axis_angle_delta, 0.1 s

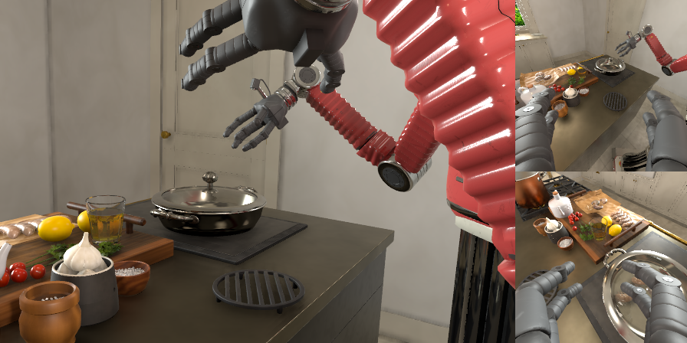R 338 -631 260, 76 12 -64, 13 -99 -3, 66, tips 18 -45 146, 18 37 146, -18 37 146, -18 -37 146. L 460 26 405, 2 -92 -39, -100 -3 2, 126, tips 18 74 147, 18 -74 147, -18 -74 147, -18 74 147. Camera 589 512 379, -26 -95 -17, -97 25 4

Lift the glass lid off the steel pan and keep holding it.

right position: -0.3 -4.6 -2.5; rotation: -0.09 0.27 -0.96 8.9; gripper: 6.8; thumb: 0.0 0.3 0.0; index: 0.0 0.4 0.1; middle: 0.0 0.4 0.1; ring: 0.0 -0.4 0.1
left position: 0.0 0.0 0.0
